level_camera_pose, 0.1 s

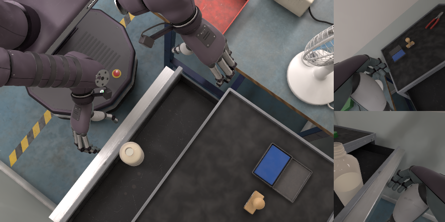R -179 1094 144, 42 87 -26, -52 0 -85, 90, tips 15 -10 140, 20 94 140, 4 95 140, -13 95 136, -28 98 121. L 83 814 276, 0 100 0, -80 0 59, 114, tips 15 24 137, 21 -109 141, 4 -109 141, -13 -110 136, -28 -111 118. Camera 2010, 1 98 20, 100 -1 0
R455773286542587474448500415090t500500500i500500500m500500500r500500500l500500500 L521704319500600500420500559114t500500500i500500500m500500500r500500500l500500500

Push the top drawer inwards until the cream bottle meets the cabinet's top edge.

R460773283543587474448500415090i501501500l500499500
